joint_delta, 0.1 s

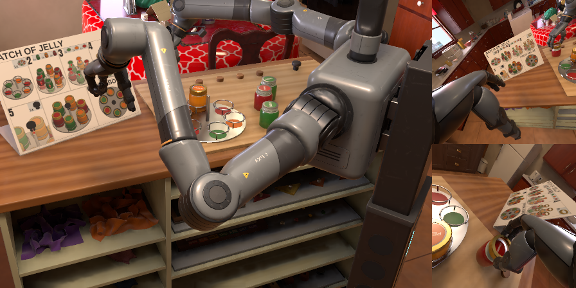R joints 87 38 -86 37 135 -64 -63, 743 -180 111, 1 -1 -100, 36 93 -1, 50, tips 16 15 124, 27 82 125, 6 81 124, -14 43 56. L joints 17 75 19 121 88 -91 29, 501 339 317, -3 -18 -98, -98 17 0, 95, tips 17 9 123, 29 -102 124, 6 -103 124, -13 -40 67. Torso joints 653. Base. Camera -217 1118 870, 42 -73 -54, -85 -52 4

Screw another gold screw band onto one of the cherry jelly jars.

R492497503497497504495485t503529494i499484498m500486497r500500500 Lt500500500i500500500m500500500r500500499 B500500500
